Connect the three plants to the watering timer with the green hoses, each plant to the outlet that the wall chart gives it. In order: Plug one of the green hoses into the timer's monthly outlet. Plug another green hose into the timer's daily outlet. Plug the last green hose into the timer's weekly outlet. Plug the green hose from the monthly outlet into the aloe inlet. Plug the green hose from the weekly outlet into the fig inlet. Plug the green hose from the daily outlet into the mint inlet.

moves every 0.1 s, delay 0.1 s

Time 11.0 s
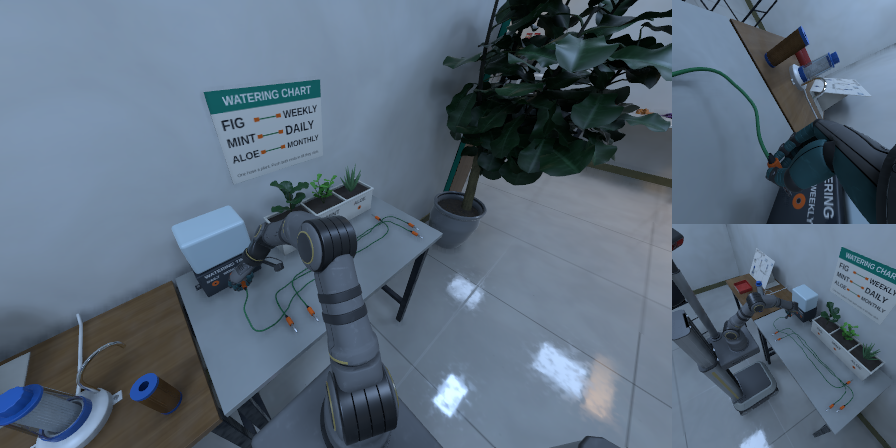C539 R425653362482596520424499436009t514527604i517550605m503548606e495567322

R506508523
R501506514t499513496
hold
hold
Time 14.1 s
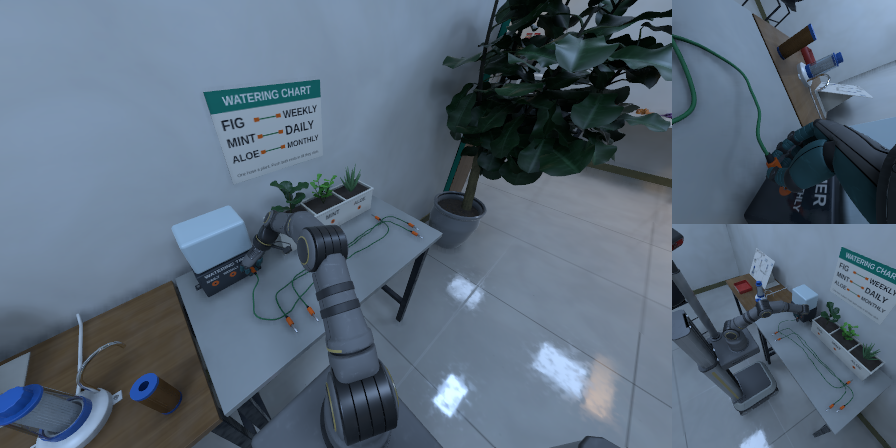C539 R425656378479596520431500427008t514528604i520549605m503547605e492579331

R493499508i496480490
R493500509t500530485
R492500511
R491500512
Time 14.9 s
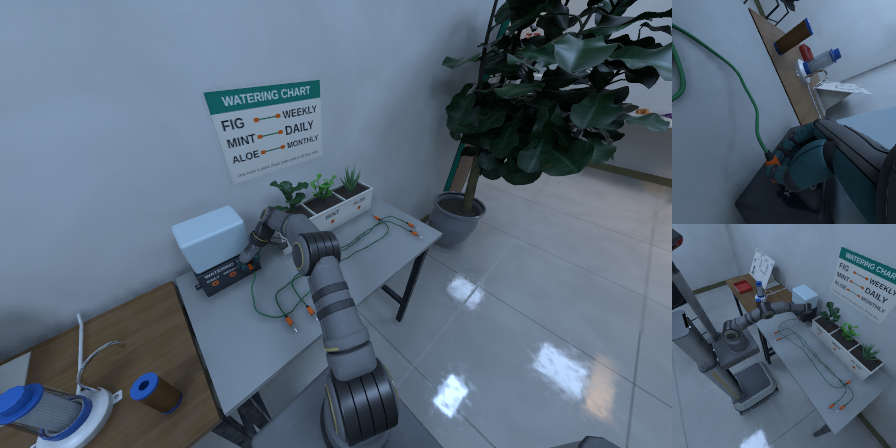C539 R421656382479596519432500427007t516528604i519549605m504547605e488586334

hold
hold
R500501501
R503501498
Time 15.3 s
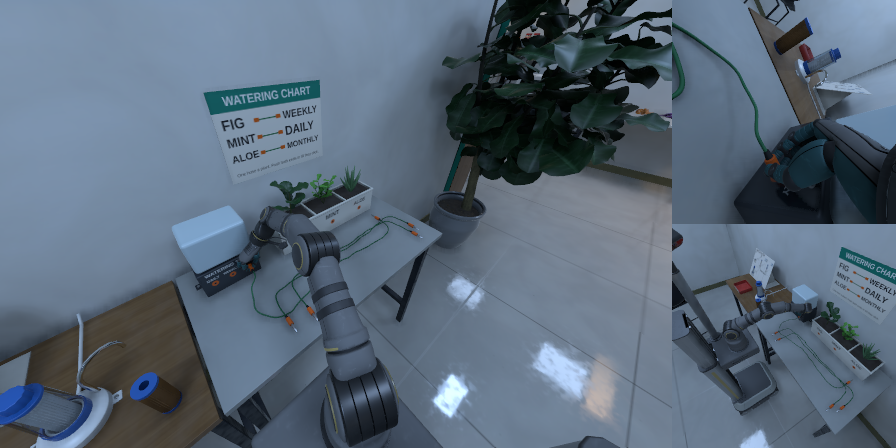C539 R421655382479596519432500427007t518528604i519549605m504547605e488586334

R504501497
hold
hold
hold
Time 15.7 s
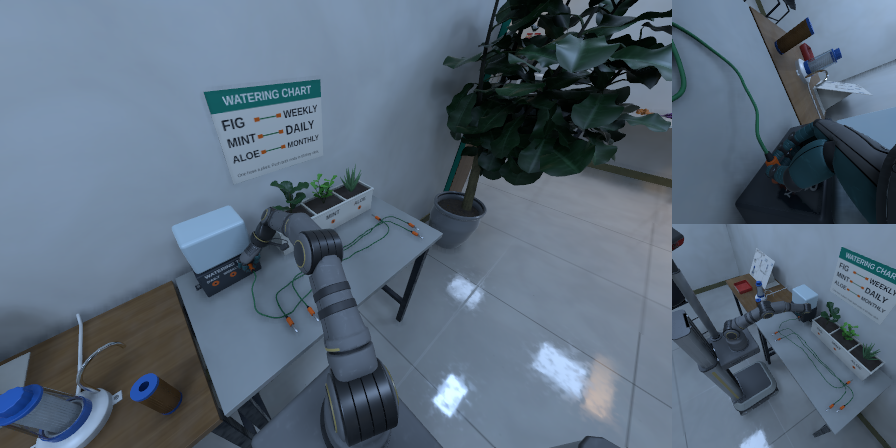C539 R423656381478596520431500427007t516528604i519549605m504547605e490584332

R501500500t501524490i498484493m500492496
R500500501t500508497i499495498m500497498
R500499501t500499500i500501500m500501500
R501497500t500499500m500502500
R504492497t500498500i500501500m500502500
R507485493t500498500i500502500m500502500
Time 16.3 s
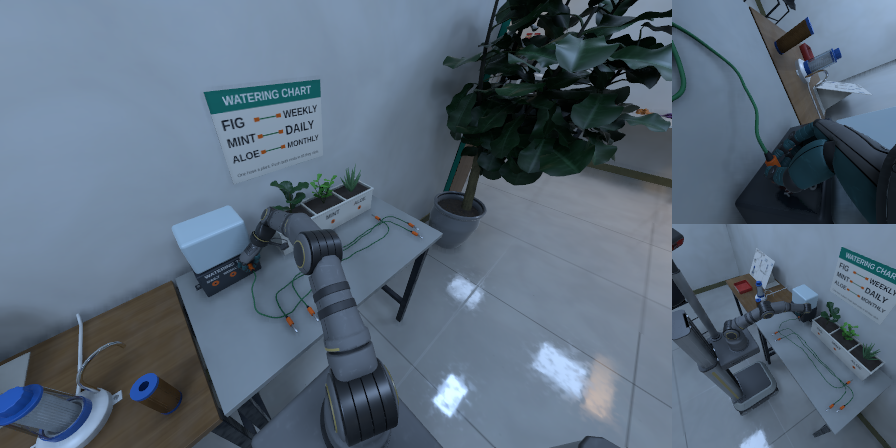C539 R422655381479596520431500427011t517526604i519551606m503548605e490584332

R512477487499502498500t499495500i500505500m500507500
R516473482497506495500t498493500i499508500m500510500
R519475479492516487500t497494500
R519481478488528479500
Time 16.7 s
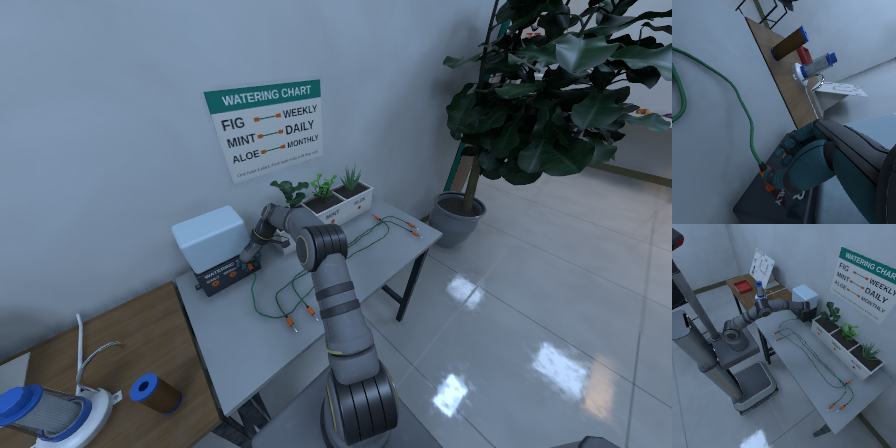C539 R426649378481596520429501429020t516522604i519556606m503554605e493576329

R517488478485539471500t498499500
R516492479485547468500
R516495480487552468500
R516497481490555469500
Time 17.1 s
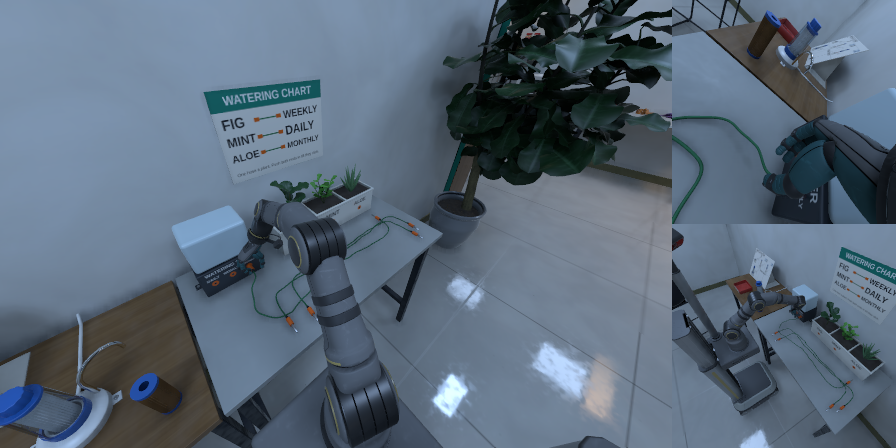C539 R433644370515599505409516461028t513519604i518560605m503559605e490567320

R517499482494556471500
R517500482497557472500
R518501482502558474500
R519502482505559476500
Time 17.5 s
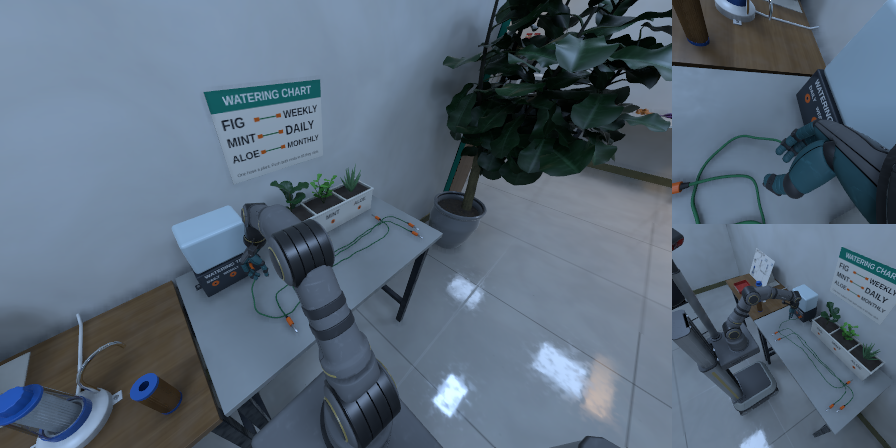C539 R440643362542587476414547519028t513519604i518560605m503559605e485563311

R520503481510559478500
R521503480513559479500
R522504479517559481500
R522504478521558483500
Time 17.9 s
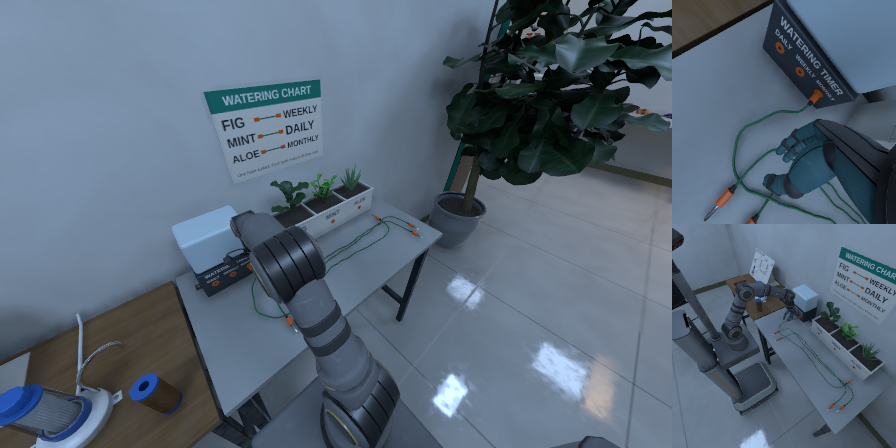C539 R447644355540579453461561570028t513519604i518560605m503559605e482559302

R523506477525557485500
R522507476528554486500
R522509477530550488500
R520510477530545490500e493498475
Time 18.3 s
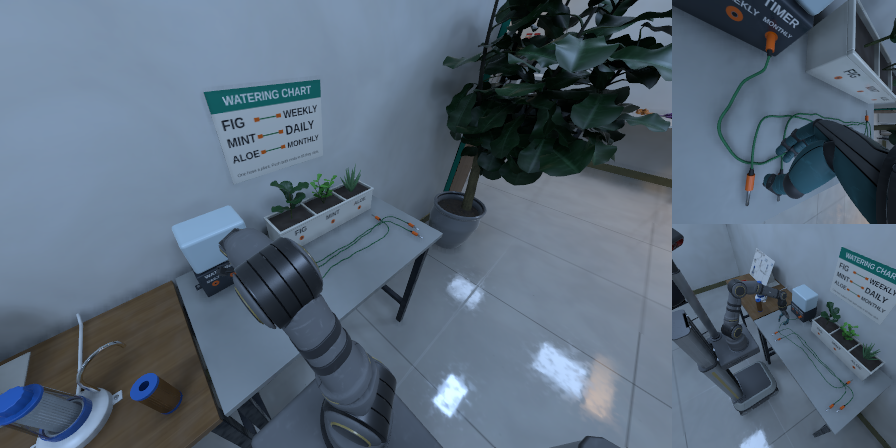C539 R454646347522586454527540588028t513519604i518560605m503559605e482556292

R518512480528538493500
R515514482525531494500
R511516487519522496500
R507516491513514497500
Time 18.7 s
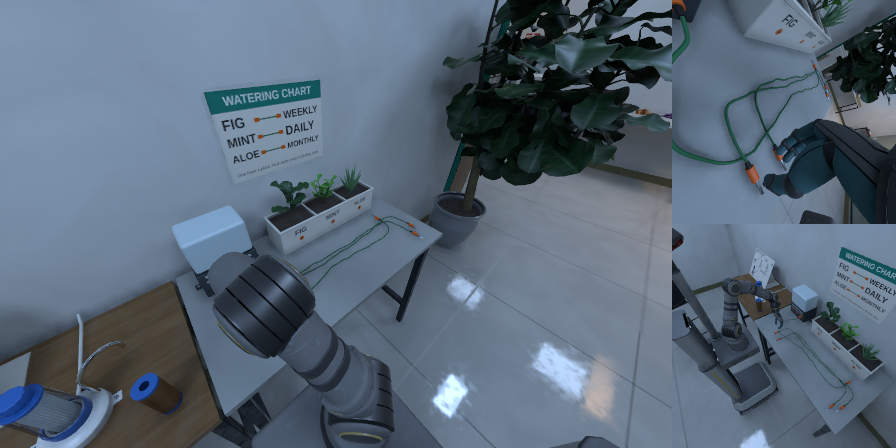C539 R460650341514596477569507572028t513519604i518560605m503559605e479555284

R504512496507508499500
hold
hold
hold
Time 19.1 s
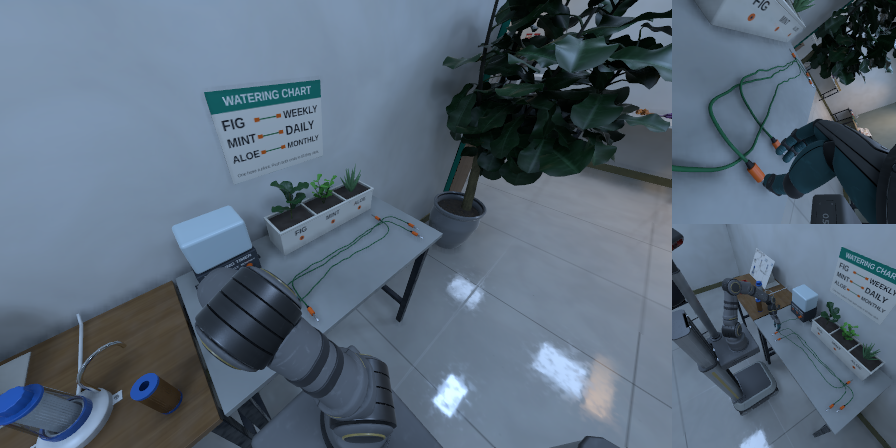C539 R461655339513598487578498562028t513519604i518560605m503559605e476557283

R502514501499501500500
R503527501499503500500
R504533502500504500500
R504528502500504500500
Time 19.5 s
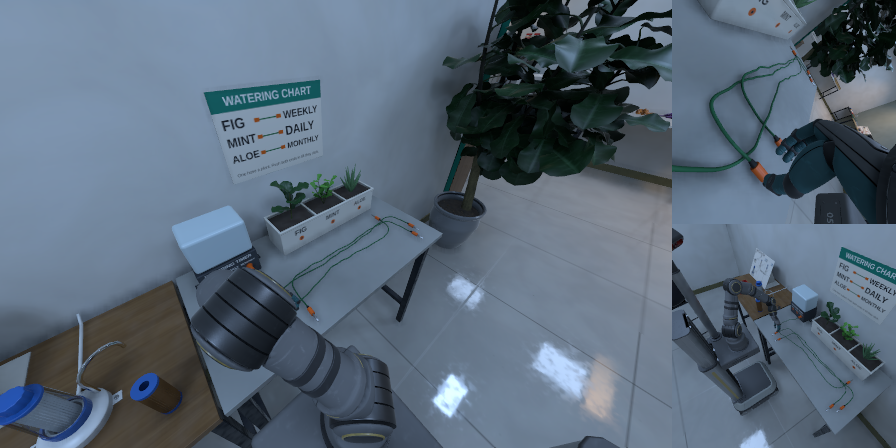C539 R462659339513598486579498561028t513519604i518560605m503559605e473559283

R503519501
R502512501
hold
hold
